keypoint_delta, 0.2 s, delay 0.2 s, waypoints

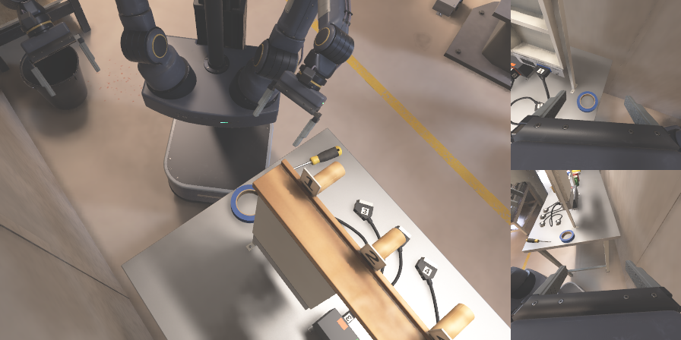R -402 871 623, 49 62 -62, -81 7 -58, 110. L 95 872 504, -51 64 -58, -78 -6 62, 110. Base. Camera 1989, 4 91 41, 100 -5 0

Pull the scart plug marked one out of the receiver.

R501461500 L500461500 B501500500
